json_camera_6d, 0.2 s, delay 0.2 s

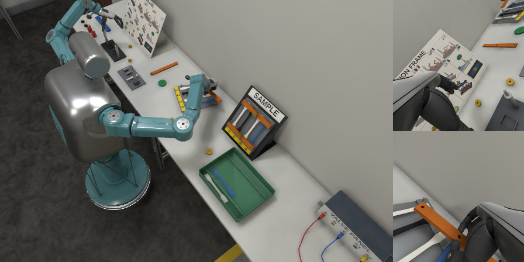R 75 -220 1600, -3 48 88, 77 -55 32, 9, tips 17 30 107, 18 62 108, 7 44 63. L -530 -649 1770, 0 55 83, -96 24 -16, 96, tips 15 12 123, 21 -106 124, 4 -106 125. Base. Camera 1281, 0 -56 -83
{"right": {"position": [0.075, -0.220, 1.600], "rotation": [-0.635, -0.686, 0.356, 0.772, -0.547, 0.324], "gripper": 0.009, "thumb": [0.017, 0.030, 0.107], "index": [0.018, 0.062, 0.108], "middle": [0.007, 0.044, 0.063]}, "left": {"position": [-0.530, -0.649, 1.770], "rotation": [0.283, 0.798, -0.531, -0.959, 0.237, -0.156], "gripper": 0.096, "thumb": [0.015, 0.012, 0.123], "index": [0.021, -0.106, 0.124], "middle": [0.004, -0.106, 0.125]}, "base": [0.000, 0.000, 0.000]}

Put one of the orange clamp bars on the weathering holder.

{"right": {"position": [0.075, -0.244, 1.638], "rotation": [-0.376, -0.814, 0.442, 0.926, -0.331, 0.178], "gripper": 0.000, "thumb": [0.017, 0.033, 0.105], "index": [0.019, 0.055, 0.105], "middle": [0.007, 0.044, 0.063]}, "left": {"position": [-0.530, -0.649, 1.770], "rotation": [0.283, 0.798, -0.532, -0.959, 0.237, -0.155], "gripper": 0.096, "thumb": [0.015, 0.012, 0.123], "index": [0.021, -0.106, 0.124], "middle": [0.004, -0.106, 0.125]}, "base": [0.000, 0.000, 0.000]}
